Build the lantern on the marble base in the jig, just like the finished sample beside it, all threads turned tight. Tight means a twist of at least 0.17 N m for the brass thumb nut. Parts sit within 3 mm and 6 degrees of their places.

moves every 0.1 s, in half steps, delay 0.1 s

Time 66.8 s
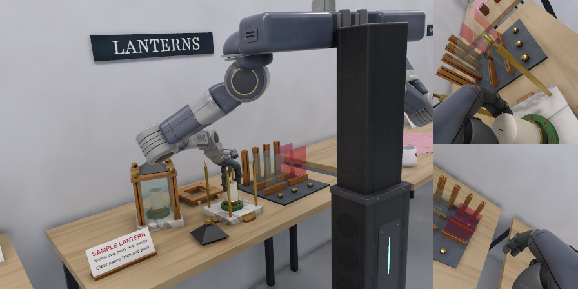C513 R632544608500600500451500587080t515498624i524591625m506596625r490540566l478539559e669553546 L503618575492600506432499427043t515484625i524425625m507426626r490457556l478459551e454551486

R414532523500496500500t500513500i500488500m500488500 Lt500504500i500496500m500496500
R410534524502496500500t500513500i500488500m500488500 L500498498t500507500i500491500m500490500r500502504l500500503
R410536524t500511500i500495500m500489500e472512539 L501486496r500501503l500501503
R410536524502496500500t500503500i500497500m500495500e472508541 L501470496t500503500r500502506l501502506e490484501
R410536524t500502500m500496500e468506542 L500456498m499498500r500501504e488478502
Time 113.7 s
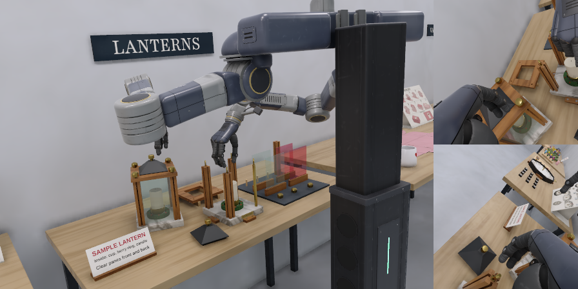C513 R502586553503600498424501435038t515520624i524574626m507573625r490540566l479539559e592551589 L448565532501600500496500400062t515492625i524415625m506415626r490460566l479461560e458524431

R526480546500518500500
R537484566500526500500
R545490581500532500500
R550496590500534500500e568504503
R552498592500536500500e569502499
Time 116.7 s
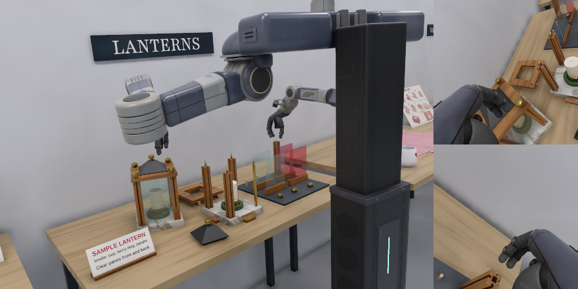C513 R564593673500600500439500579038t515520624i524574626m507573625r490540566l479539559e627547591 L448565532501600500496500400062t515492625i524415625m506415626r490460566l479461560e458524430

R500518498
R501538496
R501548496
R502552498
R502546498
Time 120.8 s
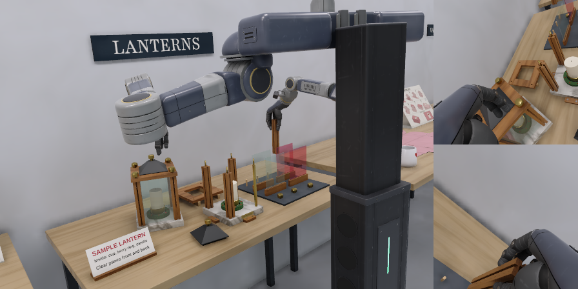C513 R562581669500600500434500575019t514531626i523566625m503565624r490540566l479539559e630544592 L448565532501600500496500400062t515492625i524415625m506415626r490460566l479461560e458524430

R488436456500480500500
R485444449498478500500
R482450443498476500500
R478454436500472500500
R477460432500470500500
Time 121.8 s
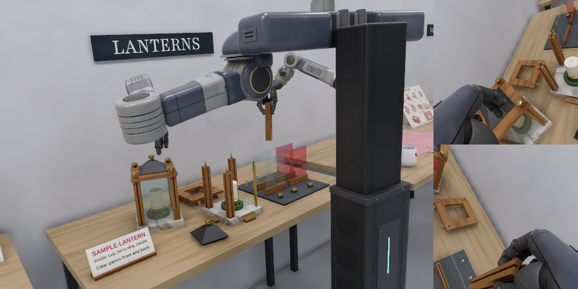C513 R551558636500600501406500533019t514531626i523566625m503565624r490540566l479539559e635539592 L448565532501600500496500400062t515492625i524415625m506415626r490460566l479461560e458524430

R473490418498464500500
R471490417498464500500e487498506
R471492417500464500500e487498506
R473494416500464500500e481502505
R473494416498462500500e477502507
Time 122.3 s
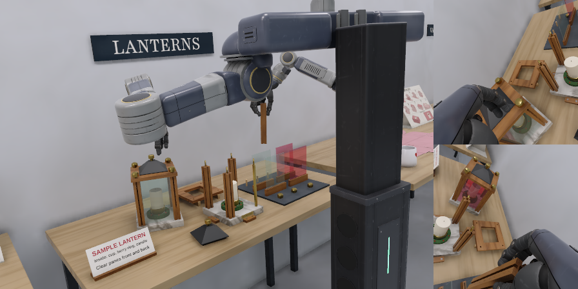C513 R542556613500600501400500499019t514531626i523566625m503565624r490540566l479539559e633541592 L448565532501600500496500400062t515492625i524415625m506415626r490460566l479461560e458524430

R471494415498462500500
R471494417500464500500
R471494417500464500500
R473496416500464502500
R473498416498464502500
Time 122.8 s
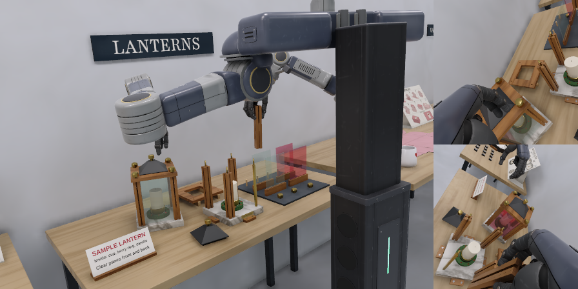C513 R534554590500600501407501464019t514531626i523566625m503565624r490540566l479539559e624541595 L448565532501600500496500400062t515492625i524415625m506415626r490460566l479461560e458524430

R474500422498466500500e458492510
R477504430500470500500
R485508447500478500500
R490510466500484500500
R498506484
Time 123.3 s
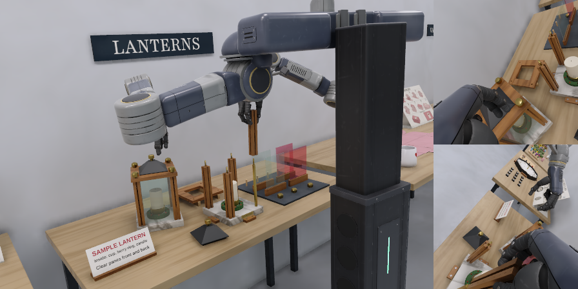C513 R528556572500600500420501440019t514531626i523566625m503565624r490540566l479539559e614541596 L448565532501600500496500400062t515492625i524415625m506415626r490460566l479461560e458524431

R503502496
hold
hold
hold
hold
R500500498500490498500
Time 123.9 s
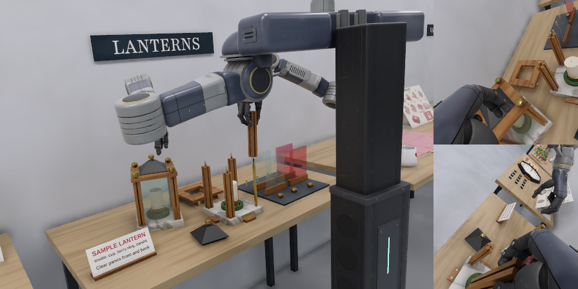C513 R527556571500600500421501439019t514531626i523566625m503565624r490540566l479539559e613541596 L448565532501600500496500400062t515492625i524415625m506415626r490460566l479461560e458524430

R498502500501484496500
R498500500501488496500
hold
hold
hold
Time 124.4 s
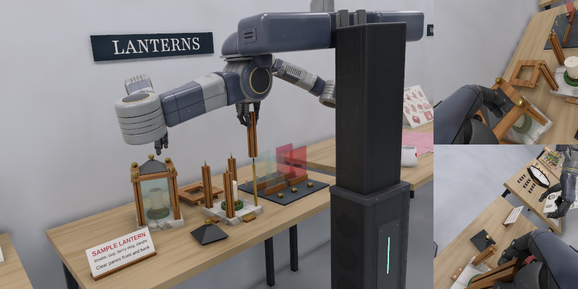C513 R527557571503600501427503432019t514531626i523566625m503565624r490540566l479539559e610540597 L448565532501600500496500400062t515492625i524415625m506415626r490460566l479461560e458524431

hold
hold
R504500501
hold
hold
hold
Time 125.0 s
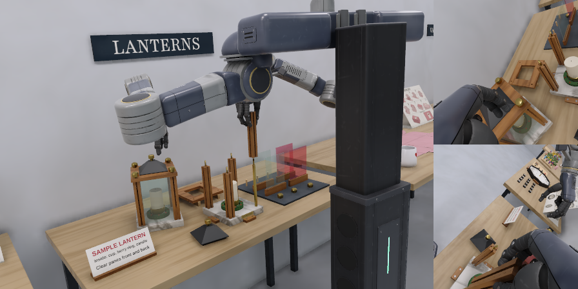C513 R527557571503600501426503432019t514531626i523566625m503565624r490540566l479539559e610540597 L448565532501600500496500400062t515492625i524415625m506415626r490460566l479461560e458524430

R504500499
R506502499
R506506501
R504508501
R502508498
R502508498502500500500
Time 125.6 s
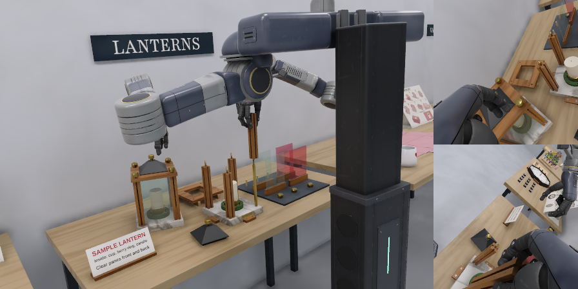C513 R527558571503600501426503432019t514531626i523566625m503565624r490540566l479539559e611541596 L448565532501600500496500400062t515492625i524415625m506415626r490460566l479461560e458524430

R504508499
R504508499
R502508498
R502508500
R502510500
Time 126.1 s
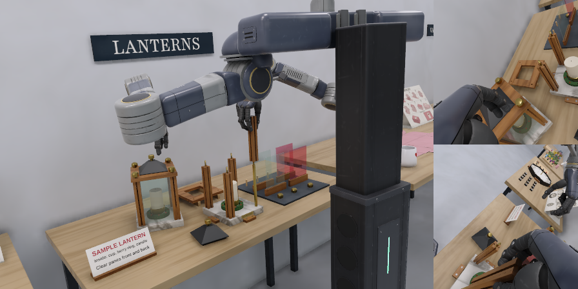C513 R527561571503600502426503432019t514531626i523566625m503565624r490540566l479539559e611543596 L448565532501600500496500400062t515492625i524415625m506415626r490460566l479461560e458524430

R504510499
R504508499
R502508498
R502508498
R502508500
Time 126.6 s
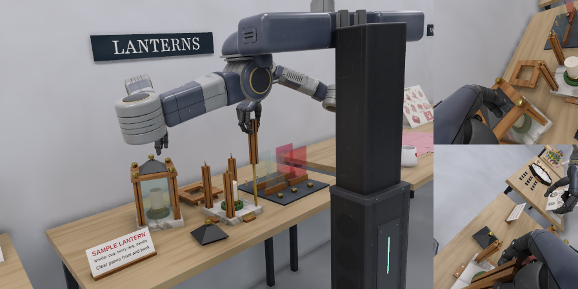C513 R527564571503600502426503432019t514531626i523566625m503565624r490540566l479539559e612544595 L448565532501600500496500400062t515492625i524415625m506415626r490460566l479461560e458524430

R504508501
R504508501
R502506498
hold
hold
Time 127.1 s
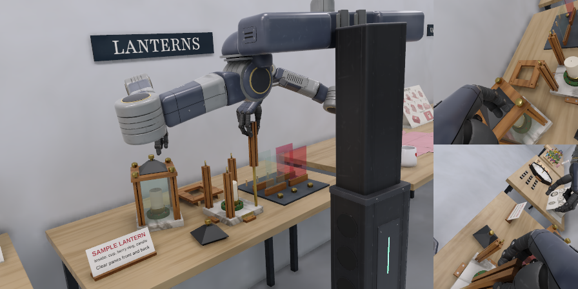C513 R527566572503600502426503433019t514531626i523566625m503565624r490540566l479539559e613546594 L448565532501600500496500400062t515492625i524415625m506415626r490460566l479461560e458524430

hold
R504526499e509508495
R505554497
R504570499
R504578499502500500500
R502576498
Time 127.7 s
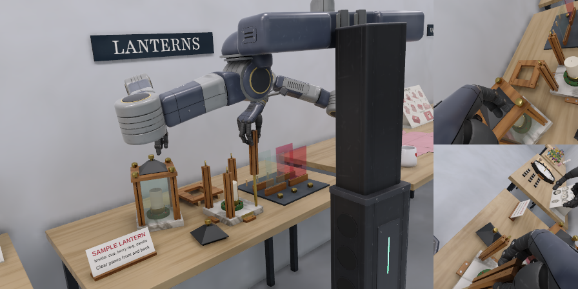C513 R527576571503600501426503432019t514531626i523566625m503565624r490540566l479539559e615551591 L448565532501600500496500400062t515492625i524415625m506415626r490460566l479461560e458524430

R502572500e513528480
R504566501e513524482
R504558501e509522481
R506552501e506520483
R506546501e506518485
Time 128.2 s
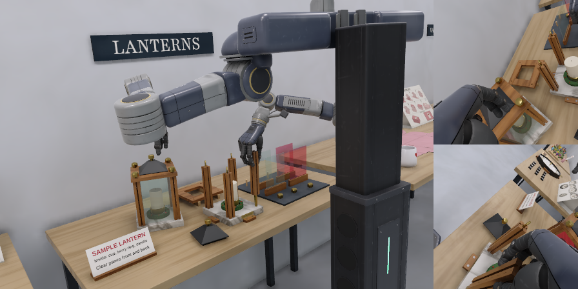C513 R527596571503600502426504432019t514531626i523566625m503565624r490540566l479539559e618559585 L448565532501600500496500400062t515492625i524415625m506415626r490460566l479461560e458524431

R506538501e504514488
R504530501
R504524501
R506516501
R506508501
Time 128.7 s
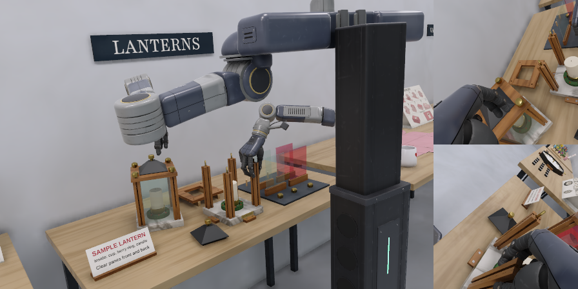C513 R527606571503600502426504432019t514532626i523566625m503565624r490540566l479539559e618563582 L448565532501600500496500400062t515492625i524415625m506415626r490460566l479461560e458524431

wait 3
Rt500507498i500496499m500497499
Rt500499500i500499500m500499500
Rt500498500i500501500m500501500
Rt500497500i500503500m500502500
Rt500496500i500504500m500503500
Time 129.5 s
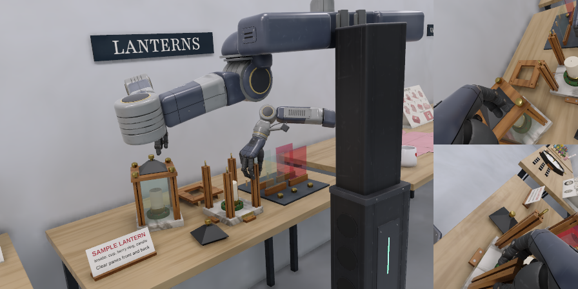C513 R527607571503600502426504432022t514530626i523568626m503567624r490540566l479539559e619563581 L448565532501600500496500400062t515492625i524415625m506415626r490460566l479461560e458524431

Rt500490499i500507500m500508500
Rt501490499i500508500m502512501
R500494498t501493499i501503500m503507501
R500476498t501498500i501498500m503501501
R502454498m502496500
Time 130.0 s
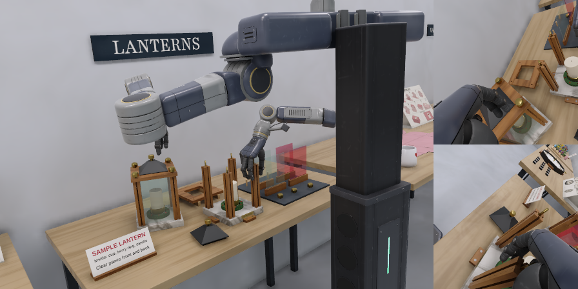C513 R528607571503600502426504433043t515520625i523577626m504578625r490540566l479539559e619563582 L448565532501600500496500400062t515492625i524415625m506415626r490460566l479461560e458524431

R502430498t500501500m501495500
R504416501m500497500e494466529
R507424505500504502500i500499500e501468524
R513444510498508502500e510480514
R522460519498514502500
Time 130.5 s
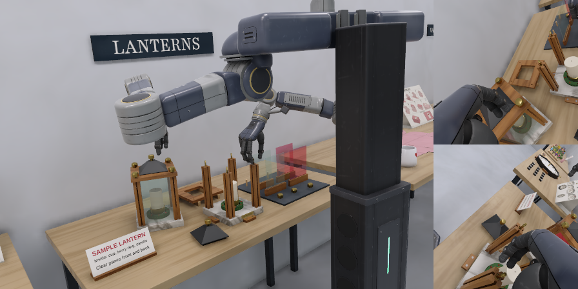C513 R528589572502600503425503433038t515520625i524574626m506573625r490540566l479539559e618557587 L448565532501600500496500400062t515492625i524415625m506415626r490460566l479461560e458524431

R530470528497520504500
R535478537497526506500
R539486542497528506500
R544492546497532506500
R548496549497534506500
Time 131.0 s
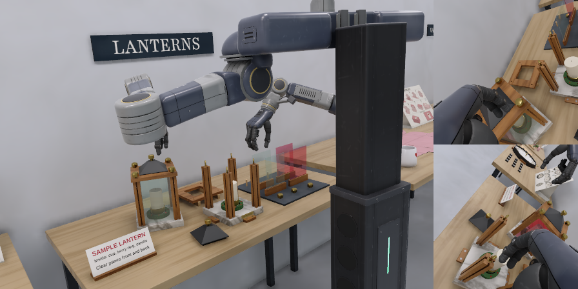C513 R535581580499600500414499450038t515520625i524573626m506573625r490540566l479539559e628557584 L448565532501600500496500400062t515492625i524415625m506415626r490460566l479461560e458524431

R549498551497536508500e552516461
R549502553497536508500e548516458
R551506551497536508500e540520455
R549508551499536508500e533522452
R549508551501536506500
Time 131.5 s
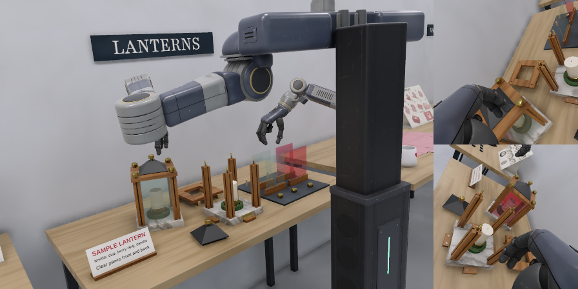C513 R548581595491600498402491482038t515520625i524573626m506573625r490540566l479539559e641563573 L448565532501600500496500400062t515492625i524415625m506415626r490460566l479461560e458524431

R549510551501536506500
R549512551501536508500
R549512551501538508500
R549512551501538506500
R549512551503536506500e507514463
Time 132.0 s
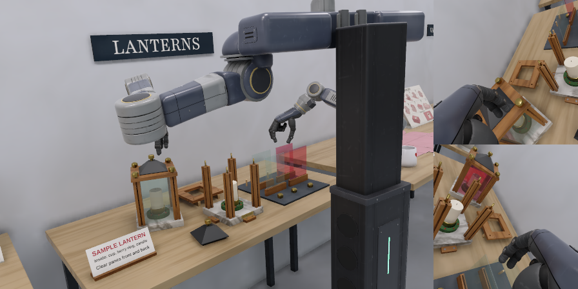C513 R561584610484599503403483517038t515520625i524573626m506573625r490540566l479539559e646569559 L448565532501600500496500400062t515492625i524415625m506415626r490460566l479461560e458524431

R548514551503536506500
R548514549503536506500
R548516549505536507500
R548516549505536507500
R548518549505536507500
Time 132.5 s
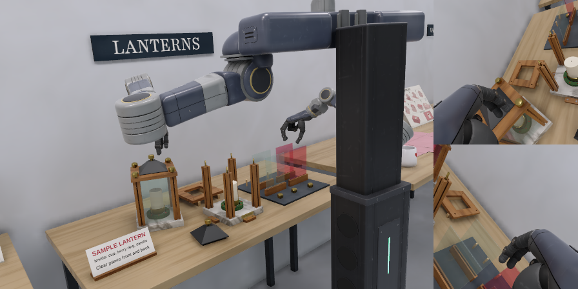C513 R574588625480597512416476549038t515520625i524573626m506573625r490540566l479539559e646574548 L448565532501600500496500400062t515492625i524415625m506415626r490460566l479461560e458524431

R544520546505534505500e487514476
R534522535504526503500e490510483
R523518521504518503500e490508486
R513510510e493506491
hold
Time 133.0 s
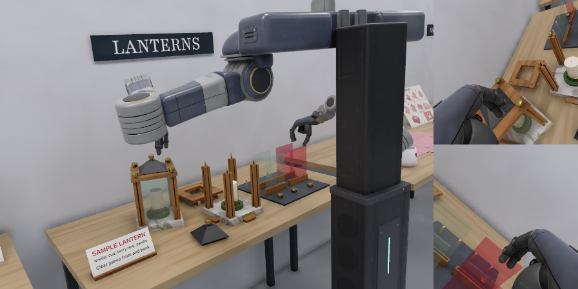C513 R584594636480596521433471569038t515520625i524573626m506573625r490540566l479539559e642578542 L448565532501600500496500400062t515492625i524415625m506415626r490460566l479461560e458524431

hold
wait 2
R500500498
R498498498
hold
hold
